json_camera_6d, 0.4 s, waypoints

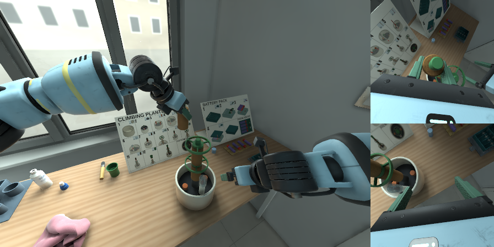R 191 183 438, -7 42 90, 99 -6 10, 108. L -5 -34 472, 45 44 78, 71 36 -61, 40. Base. Camera 568, 0 -86 -52
{"right": {"position": [0.191, 0.183, 0.438], "rotation": [-0.097, -0.905, 0.415, 0.993, -0.060, 0.101], "gripper": 0.108}, "left": {"position": [-0.005, -0.034, 0.472], "rotation": [0.543, -0.827, 0.148, 0.710, 0.357, -0.608], "gripper": 0.040}, "base": [0.000, 0.000, 0.000]}

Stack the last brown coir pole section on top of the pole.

{"right": {"position": [0.191, 0.184, 0.437], "rotation": [-0.097, -0.905, 0.415, 0.993, -0.060, 0.101], "gripper": 0.108}, "left": {"position": [0.015, -0.003, 0.374], "rotation": [0.438, -0.869, 0.231, 0.820, 0.281, -0.499], "gripper": 0.001}, "base": [0.000, 0.000, 0.000]}
